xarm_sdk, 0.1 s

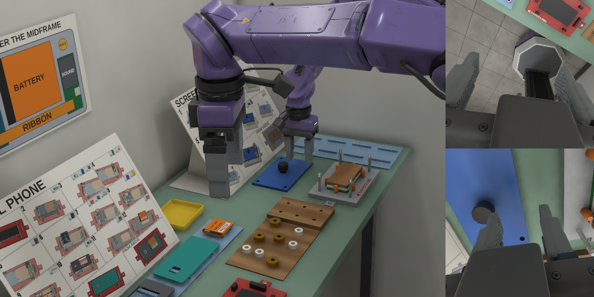R 487 -433 67, 0 0 -100, -95 32 0, 46. L 518 277 394, 0 0 -100, 0 -100 0, 94. Base. Camera 328 1031 803, 22 -88 -43, -97 -21 -7
right.set_servo_cartesian([487.2, -433.2, 66.7, 180.0, 0.1, -108.5])
right.set_gripper_position(418)
left.set_servo_cartesian([517.7, 276.8, 394.3, -180.0, -0.1, 0.0])
left.set_gripper_position(850)
base.move(0.0, 0.0, 0.0)

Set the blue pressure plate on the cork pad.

right.set_servo_cartesian([529.7, -448.0, 67.1, 180.3, 0.0, -108.5])
left.set_servo_cartesian([517.7, 276.9, 394.3, -180.0, -0.1, 0.0])
